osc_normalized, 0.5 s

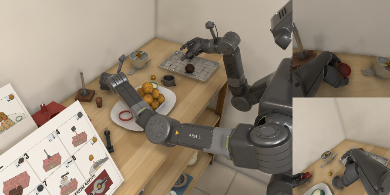R 531 -237 153, 70 40 -59, 50 -87 0, 51, tips 15 2 124, 15 92 125, 6 44 74, -10 40 66, -21 39 59. L 775 -50 27, 14 -76 -64, -98 -18 0, 32, tips 16 -12 125, 15 -75 126, 6 -43 73, -10 -40 66, -21 -39 59. Base. Camera 45 800 772, 44 -66 -61, -84 -54 -1

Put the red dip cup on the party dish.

[0.003, -0.001, -0.002, 0.000, 0.000, 0.000, -0.06, 0.000, 0.000, 0.000, 0.000, 0.000, 0.000, 0.000, 0.000, 0.000, 0.000, 0.000, 0.000, 0.000, 0.000, 0.000, -0.034, 0.031, 0.135, 0.002, 0.003, 0.021, 0.67, 0.003, -0.045, -0.004, 0.002, 0.034, -0.005, 0.000, 0.000, -0.024, 0.001, 0.001, -0.024, 0.006, -0.007, -0.021, 0.000, 0.000, 0.000]
